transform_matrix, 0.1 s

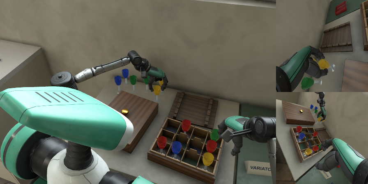R 434 -324 244, 0 0 -100, 73 68 0, 53, tips 15 13 124, 24 80 125, 7 81 125, -10 41 66, -21 39 59. L 713 82 94, 1 -1 -100, -71 71 -1, 36, tips 15 -20 125, 24 -71 126, 6 -71 126, -10 -40 66, -22 -39 60. Base. Camera -97 -338 880, 62 41 -66, 53 -85 -4
right matrix: -0.680 0.734 0.003 0.434 0.734 0.680 -0.004 -0.324 -0.005 -0.001 -1.000 0.244; gripper: 0.053; thumb: 0.015 0.013 0.124; index: 0.024 0.080 0.125; middle: 0.007 0.081 0.125; ring: -0.010 0.041 0.066; little: -0.021 0.039 0.059
left matrix: -0.705 -0.709 0.011 0.713 -0.709 0.705 -0.007 0.082 -0.003 -0.013 -1.000 0.094; gripper: 0.036; thumb: 0.015 -0.020 0.125; index: 0.024 -0.071 0.126; middle: 0.006 -0.071 0.126; ring: -0.010 -0.040 0.066; little: -0.022 -0.039 0.060
base: 0.000 0.000 0.000

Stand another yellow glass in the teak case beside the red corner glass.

right matrix: -0.680 0.733 0.003 0.434 0.733 0.680 -0.004 -0.324 -0.005 -0.001 -1.000 0.244; index: 0.024 0.081 0.125; little: -0.021 0.039 0.060
left gripper: 0.028; thumb: 0.015 -0.024 0.125; index: 0.024 -0.065 0.126; middle: 0.006 -0.065 0.126; ring: -0.010 -0.040 0.065; little: -0.021 -0.039 0.060
